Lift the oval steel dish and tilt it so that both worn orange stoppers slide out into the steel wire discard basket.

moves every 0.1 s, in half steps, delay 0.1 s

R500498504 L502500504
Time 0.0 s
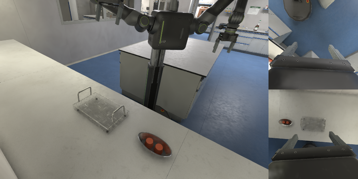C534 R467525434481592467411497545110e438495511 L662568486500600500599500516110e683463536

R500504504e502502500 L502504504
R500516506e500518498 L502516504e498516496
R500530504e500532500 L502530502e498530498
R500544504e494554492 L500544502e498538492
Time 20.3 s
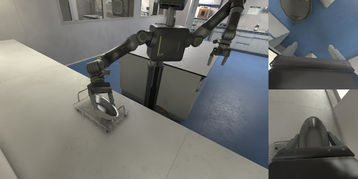C534 R475611369539565434436468430097e452597474 L662593486500600500599500516110e683488536

R579506465517498469500
R589514463517496471500
R595524463513494478500
R595534465509492484500
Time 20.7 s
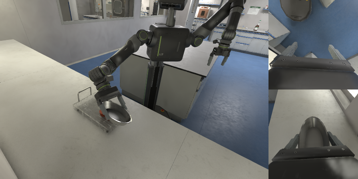C534 R493614361556562444434493426097e467601460 L662593486500600500599500516110e683488536

R591542469506492492500
R587550473504492496500
R585558477500492498500
R581562481498494500500
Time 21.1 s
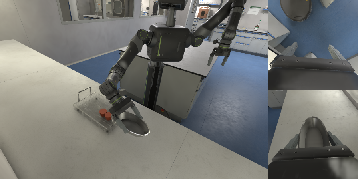C534 R513625353563560451439501421097e483604452 L662593486500600500599500516110e683488536

R578566485500494502500
R574566489
R564564496500498500500
R550556500
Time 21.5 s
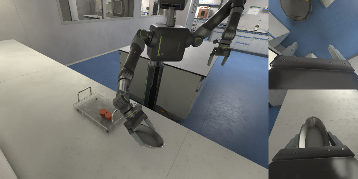C534 R530640350565561454442500419097e496607449 L662593486500600500599500516110e683488536

R536542501
R524534503
R514524506500500502500
R510518506
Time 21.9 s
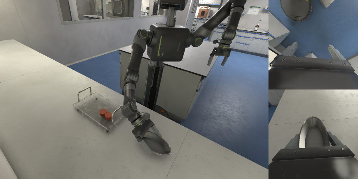C534 R537650349565561454442500419097e502608448 L662593486500600500599500516110e683488536

R506512506
R504506504500502500500
R502502504
hold
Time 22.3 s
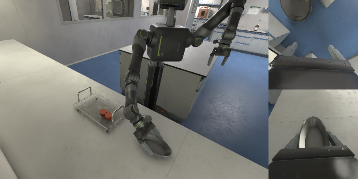C534 R539653349564561453441500419097e503609448 L662593486500600500599500516110e683488536

hold
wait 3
R496498502
hold
hold
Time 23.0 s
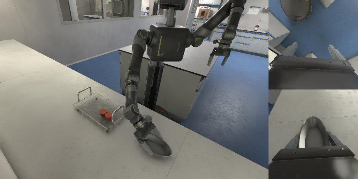C534 R539653349564561453441500419097e503608448 L662593486500600500599500516110e683488536

hold
R500496504500500500513
hold
hold
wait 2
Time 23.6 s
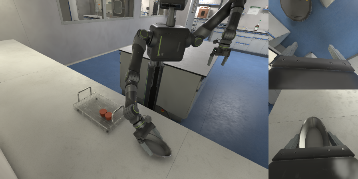C534 R539653349564561453441500419110e503608448 L662593486500600500599500516110e683488536

hold
R498494504
R498486504
R496474504
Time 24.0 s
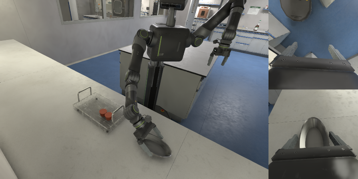C534 R538652349564561453441500419110e503608448 L662593486500600500599500516110e683488536

R494458506
R486442514
R475428521
R465422527
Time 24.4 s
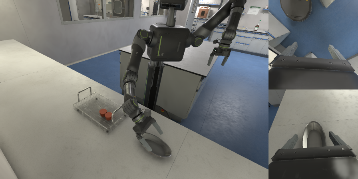C534 R535640352564561453441500419110e497610451 L662593486500600500599500516110e683488536

R457426533
R457438533
R465448527
R475464521
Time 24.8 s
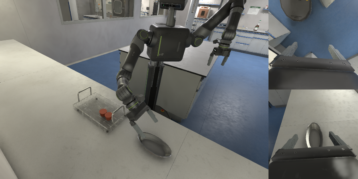C534 R526626358564561453441500419110e486610455 L662593486500600500599500516110e683488536

R484476515
R492486508
hold
hold
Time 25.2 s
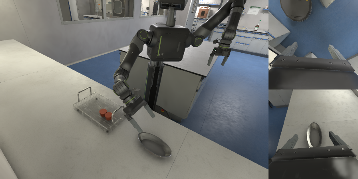C534 R524623360564561453441500419110e484610456 L662593486500600500599500516110e683488536

hold
hold
hold
R500500502
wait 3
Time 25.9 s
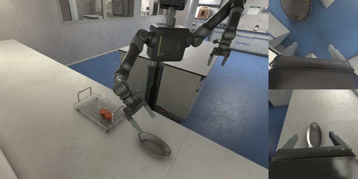C534 R524623360564561453441500419110e484610456 L662593486500600500599500516110e683488536

hold
hold
hold
hold
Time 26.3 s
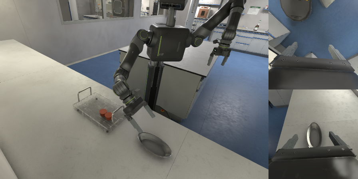C534 R524623360564561453441500419110e484610456 L662593486500600500599500516110e683488536

hold
hold
hold
hold
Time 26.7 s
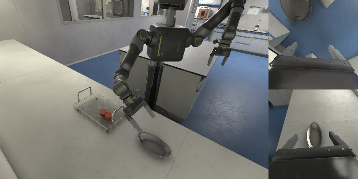C534 R524623360564561453441500419110e484610456 L662593486500600500599500516110e683488536

done
